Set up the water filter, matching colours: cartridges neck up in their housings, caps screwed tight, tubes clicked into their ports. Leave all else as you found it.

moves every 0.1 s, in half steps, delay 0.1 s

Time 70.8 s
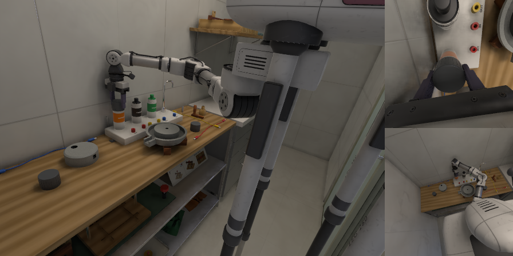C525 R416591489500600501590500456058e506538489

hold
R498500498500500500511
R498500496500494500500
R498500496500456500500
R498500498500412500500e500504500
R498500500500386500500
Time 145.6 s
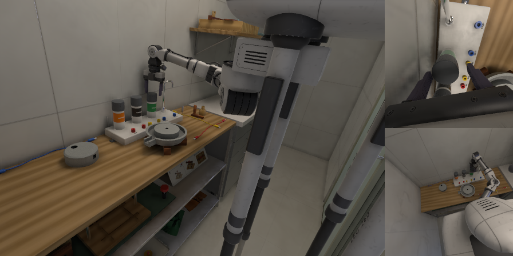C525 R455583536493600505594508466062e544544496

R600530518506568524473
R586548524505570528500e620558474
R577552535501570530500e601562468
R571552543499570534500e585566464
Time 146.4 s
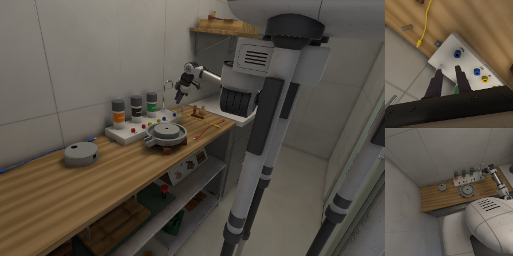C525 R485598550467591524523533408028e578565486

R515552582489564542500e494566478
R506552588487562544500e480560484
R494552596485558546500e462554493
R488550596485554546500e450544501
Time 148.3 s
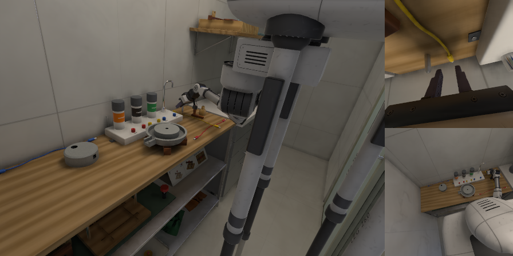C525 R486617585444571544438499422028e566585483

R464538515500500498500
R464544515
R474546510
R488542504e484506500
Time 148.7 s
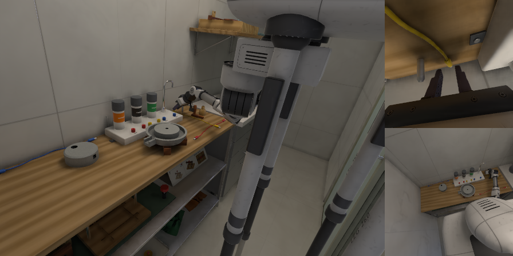C525 R480624587445571544438500422028e560585484

R498530502
R502516500
R502518500
R502518500498500498472
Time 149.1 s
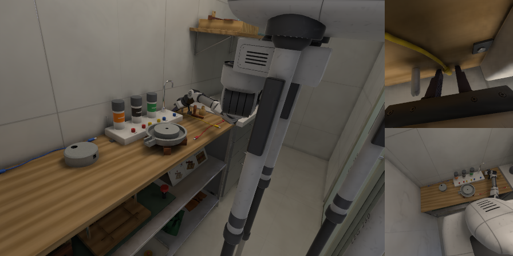C525 R478628588444570545438500422028e558586484

hold
R500520500
hold
hold
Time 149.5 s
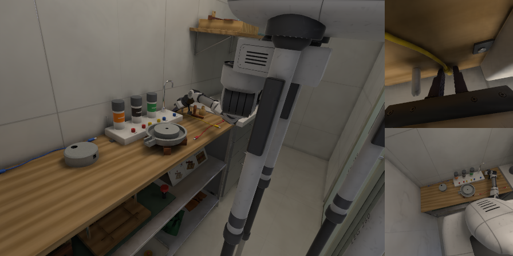C525 R479628588444570545438500422014e558586484

hold
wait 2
R500500496
R504480492
R518448476
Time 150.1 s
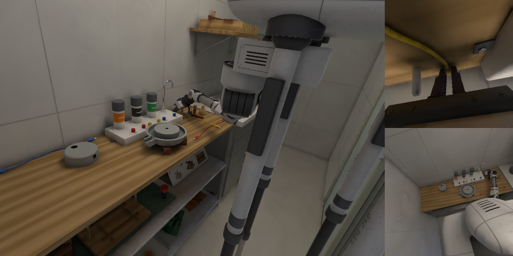C525 R479628588445571544438500422012e558586484

R535420457e568496483
R547410443500500502500e582498475
R549414439e578496475
R549416439e570496473
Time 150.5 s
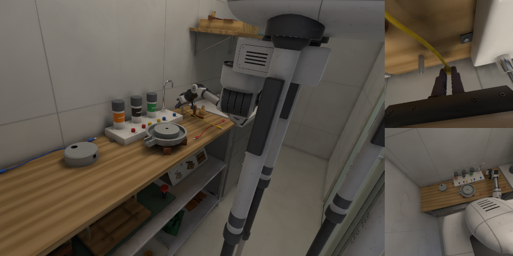C525 R484615581445571544437500422011e569585481

R545420435502496496500e560498473
R529442423514484482500e549504471
R508470412527472468500e529526467
R490494408537462455500e505544468
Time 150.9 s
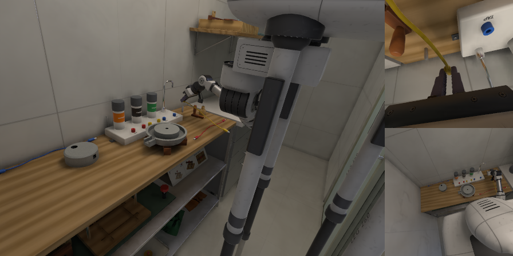C525 R493600567447571545440506420012e582586476

R480506412539458449500e502532478
R472510416539456445500e510502494
R471510419537456445500e516476506
R469510419533456443500e510462518
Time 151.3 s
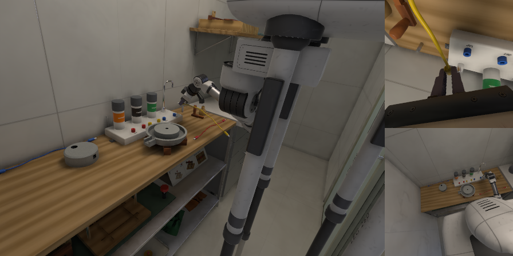C525 R490600550458574552472544414012e584591471

R465510423531456443500e501454528
R459510425527456442500e485444542
R455510429525456442500e471438551
R451508431523456440500e453432557
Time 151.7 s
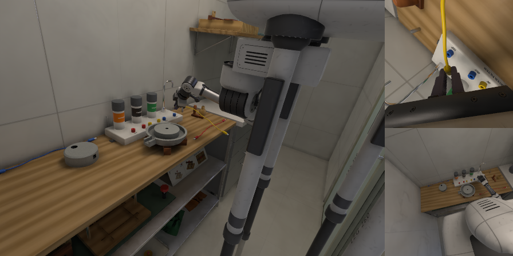C525 R483602534471576558519564426012e584582476

R449510435521456440500e435430559
R445510437517456438500e417420562
R441510439515456438500e399414558
R437508441513456436500e383416550
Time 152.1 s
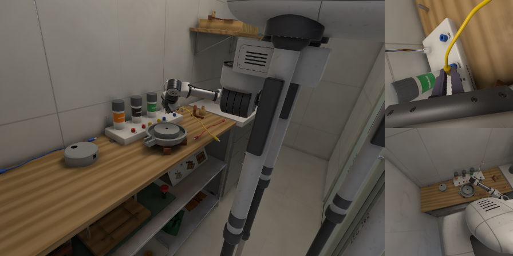C525 R471604519487576564570553452011e567563491

R435508443511456436500e373432536
R431510445509458436500e362448522
R431510449505460438500e362458508
R447516463503472454500e396476500
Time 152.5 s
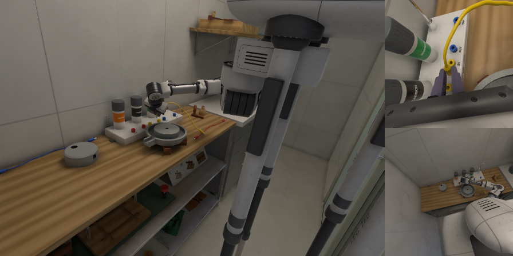C525 R458606507501573568597517481012e540551496

R470520481502484474500
R490516494500492490500
R496506498
R500500500500500500500
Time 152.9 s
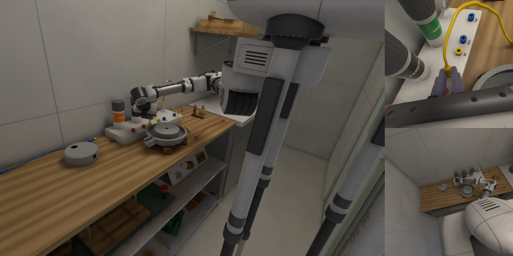C525 R452609503506572569600499492012e532550495

hold
hold
hold
hold
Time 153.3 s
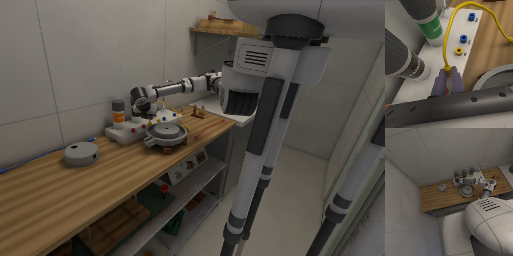C525 R452609503506572569600500492012e532551495

R502502500
hold
hold
hold
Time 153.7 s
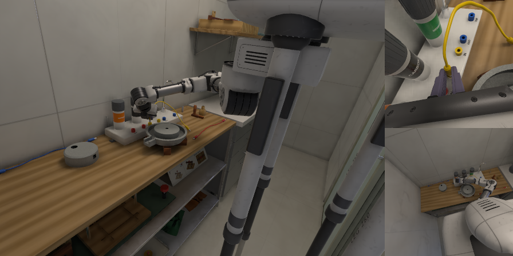C525 R453610503506572569600500492012e532551495

R498504502502500504500
R498508502502500506500
R498514502502500506500
R500516502
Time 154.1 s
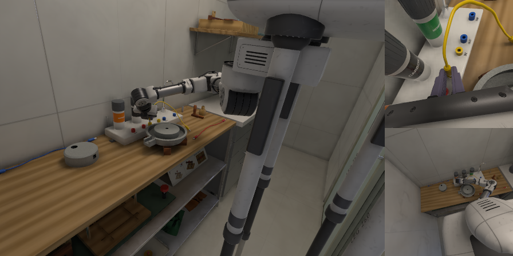C525 R452610504505571570600502492012e533551495

R500516500
R500516500
hold
hold
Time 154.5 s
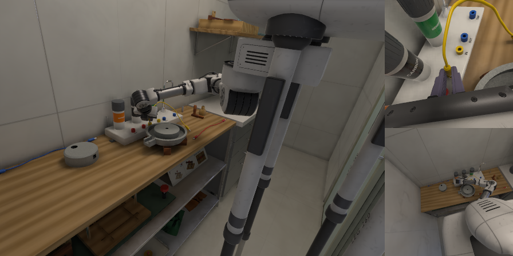C525 R452611504503570571600504492012e533553495

hold
hold
R500510500
R500504500
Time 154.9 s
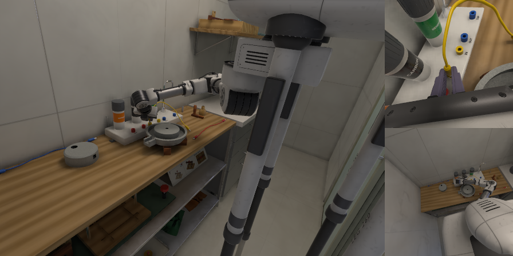C525 R452611504503570571600504492012e533553495

R500498498
R498494496e496492500
R498498496e496494500
R498506498e498500500
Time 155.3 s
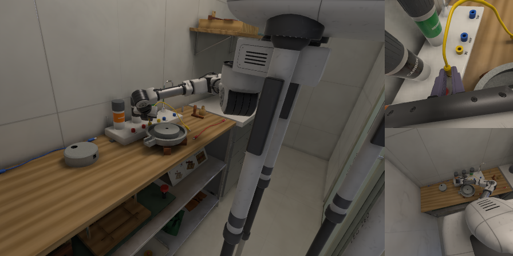C525 R452611503504571570600503492012e532552495

R500514500e500504500
R500516500
hold
hold
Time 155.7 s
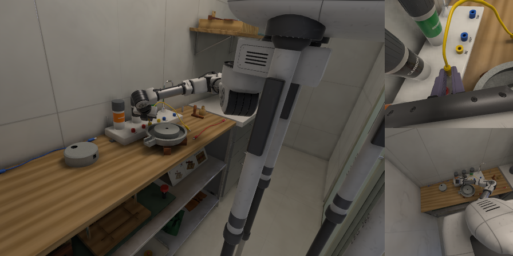C525 R452611503503570571600504492012e532552495

hold
hold
R500510500
R500504500
R500498498
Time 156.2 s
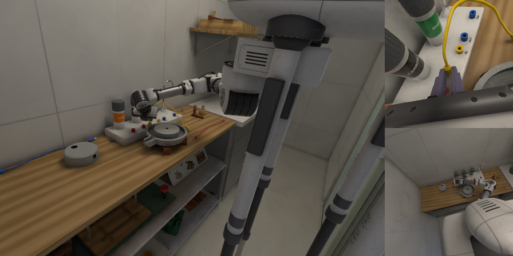C525 R452611503503570571600504492012e532552495

R500494498
R500498498
R500508498
R500516500
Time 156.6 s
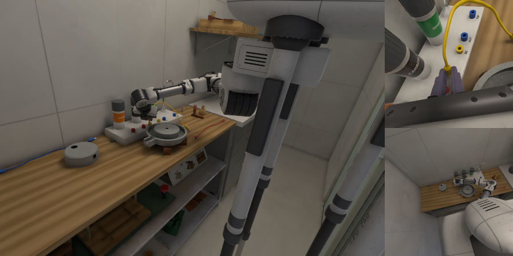C525 R452611503503571570600503492012e532552495

R498514500
R498516500
hold
hold
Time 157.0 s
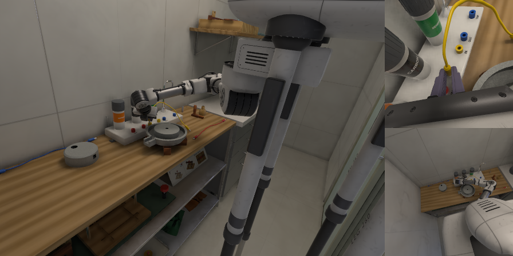C525 R452611503504570571600503492012e532553495

R500510500
R500504500
R498498498
R498494496
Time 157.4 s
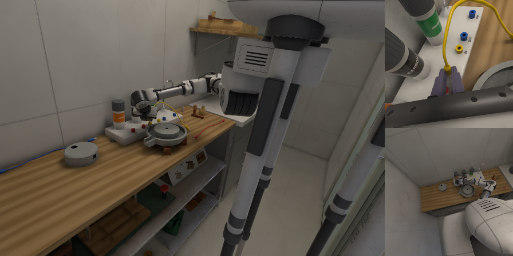C525 R452611503504570571600503492012e532553495

R498498498
R500508500
R500514500e498498500
R500514500
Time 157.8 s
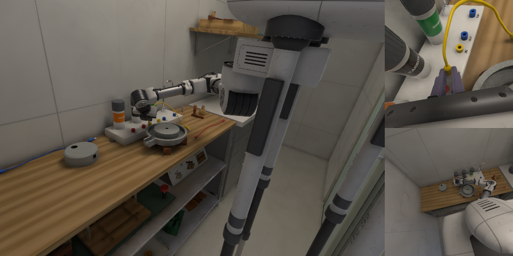C525 R452611502504571571600503492012e532553495

hold
hold
hold
R500508500
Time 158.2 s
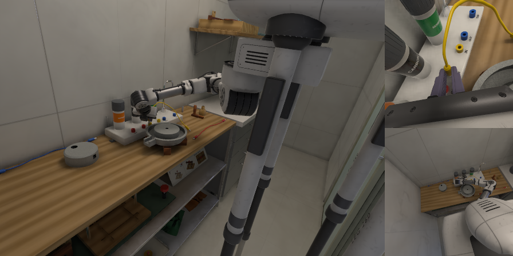C525 R452611502503570571600504492012e531552495

R500502502
R502496508
R504492514
R504498514
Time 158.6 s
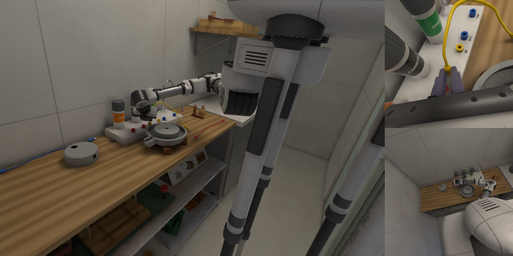C525 R452611503504571570600503492012e532552495

R502510508
R500518504
R498514502
R500510500
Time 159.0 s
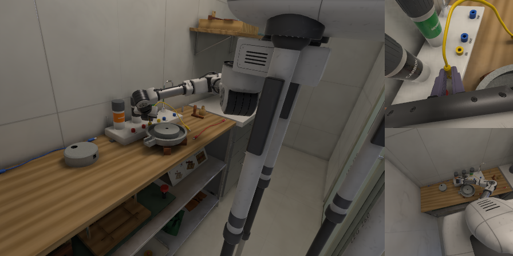C525 R452612505504571570600503492012e533552495

hold
hold
R500518500
R500528500
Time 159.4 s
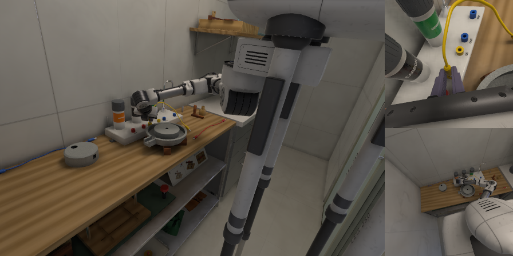C525 R452612505503571571600504492012e533553495

R498534498
R498536498e496512498
R498536498e500506500
Re502506500
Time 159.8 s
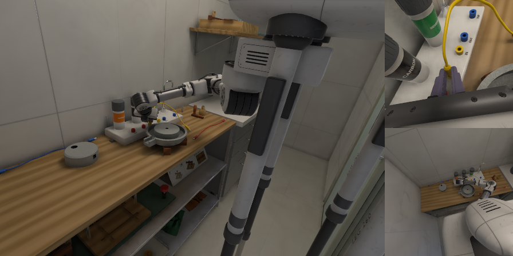C525 R452614505504569572600504491012e532554495

R498528498
R498520498
R498512498
R498504498
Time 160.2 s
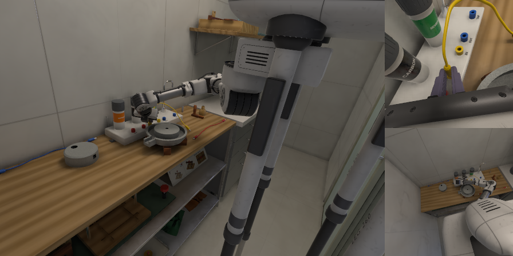C525 R452614505504569573600504491012e532553495

R498502498
hold
hold
R498508500
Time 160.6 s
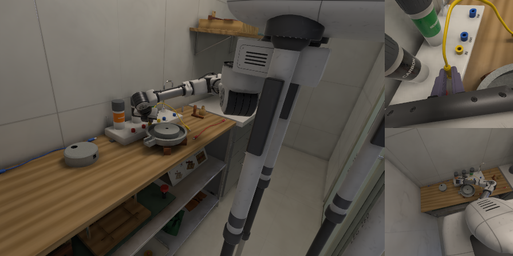C525 R452614505504570571600503491012e533553495

R498516500
R498522498
R498530498
R498536500
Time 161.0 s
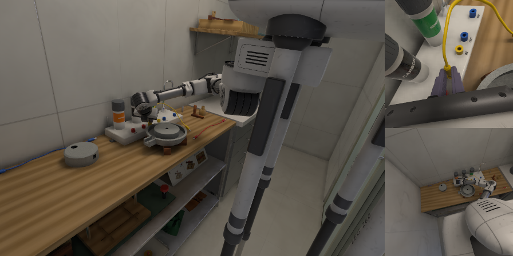C525 R452614505504570572600504491012e532553495

R498542500
R498544500
R498540500
R498528500
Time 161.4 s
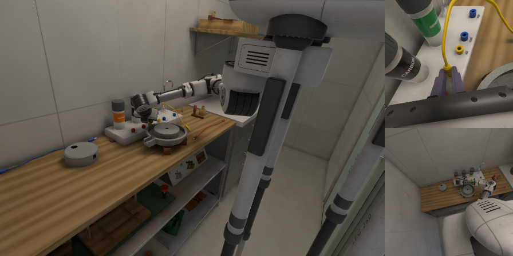C525 R452615505504568573600504491013e532554495

R498516500
R498506500e508494502
R498498500e506490502
R498494500
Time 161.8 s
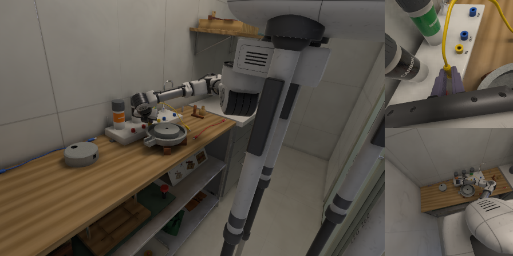C525 R452615505504571571600503491012e533553495

hold
hold
R498496500500500500512
R500498500
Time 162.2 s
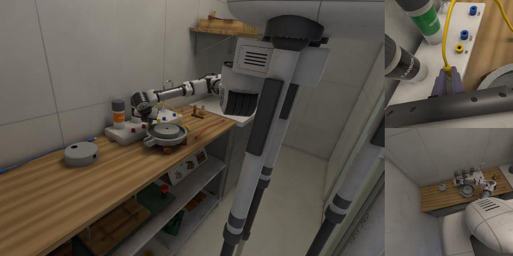C525 R452615505504572570600503492012e533553495

R500500500
R500500500502500500500
hold
hold
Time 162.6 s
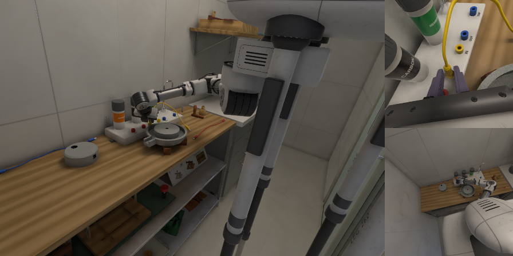C525 R452615505504571570600503491022e533553495

hold
R500500500
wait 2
R500494500502500500500
R500486502504500500500
R500478502508500498500
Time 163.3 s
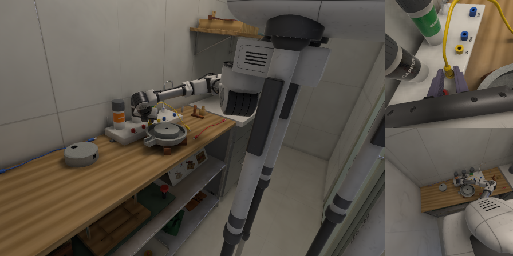C525 R452614505504571571600503492022e533553495

R500474502510500498500
R500472502510500498500
R500472504510500498500e496478502
R500474502508500498500e490472500
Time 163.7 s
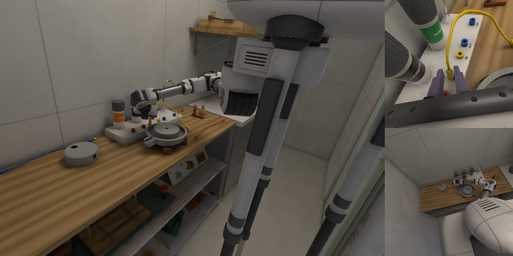C525 R452608505505565575600502492022e531550495

R500480500506500500500e490466500
R500488500
R500496500502500500500
hold
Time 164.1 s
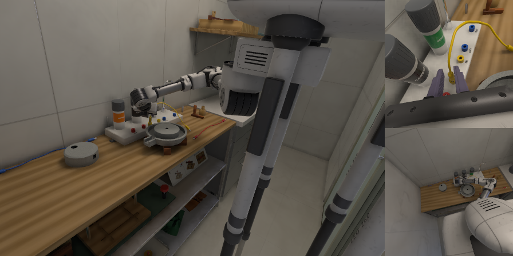C525 R452605505505563577600502492022e530545495

R500502500500500500478
hold
hold
R500500502
hold
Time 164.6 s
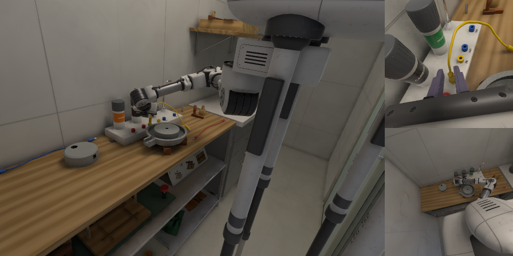C525 R452605505505563577600502492018e530545495

hold
hold
hold
hold
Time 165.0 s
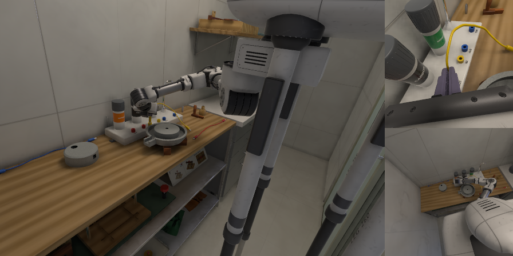C525 R452605506505563577600502492003e530545495

hold
R500508502492500500500
R500516506484500500500
R500522508482498502500
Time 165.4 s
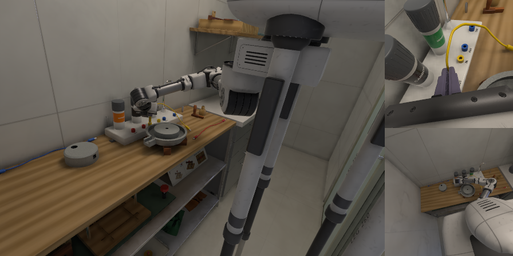C525 R452606506505565576600502492003e530546495

R500526506484498502500
R500532502488500500500
R502538500
R500546498
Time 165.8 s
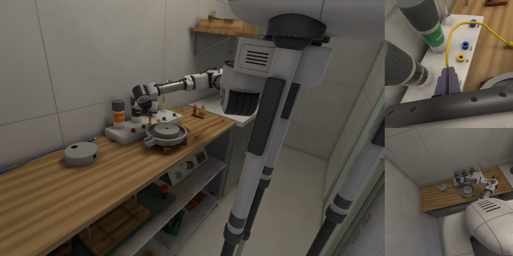C525 R452606508504570572600503491003e533547496

R502552496
R502554496
hold
hold
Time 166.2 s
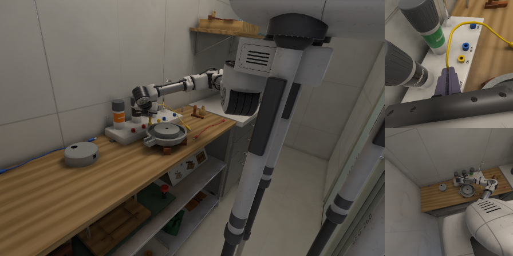C525 R452606508504568574600504491003e533548496

R502546492496498496500e492508498
R500540488506500496500
R500532484512500496500
R500526482512500496500
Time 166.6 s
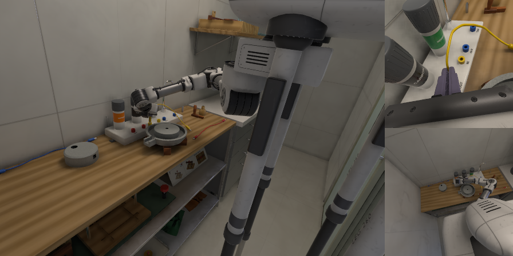C525 R452606507505562579600504491003e530547495

R502522484512500496500e476502496
R500520490512500496500e470492495
R500526496e474488494
R500532498e484492496
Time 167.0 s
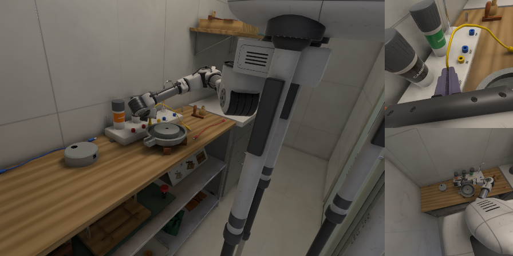C525 R452607504506552585600503492003e524546494

R502540498e494506498
R502544500e500512500
hold
R502542502
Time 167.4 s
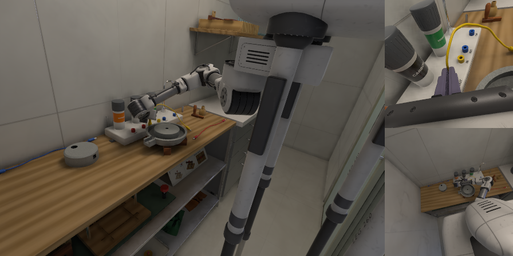C525 R452608504505549587600503492003e521544494

hold
hold
R502528504
R502516504
